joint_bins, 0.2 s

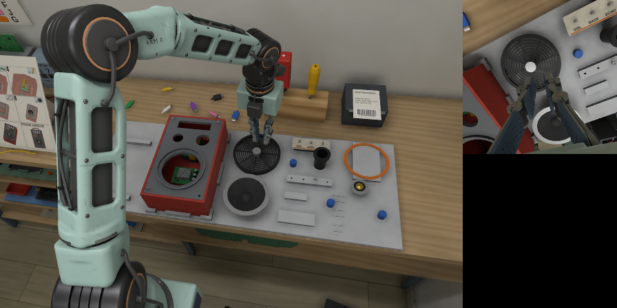R joints -5 38 -35 98 27 52 -30, 511 -179 128, 0 0 -100, -19 -98 0, 17. Torso joints 397. Base. Camera -47 -259 862, 55 17 -82, 17 -98 -9

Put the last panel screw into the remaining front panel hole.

147 133 130 129 132 123 108 31 128 128 128 128
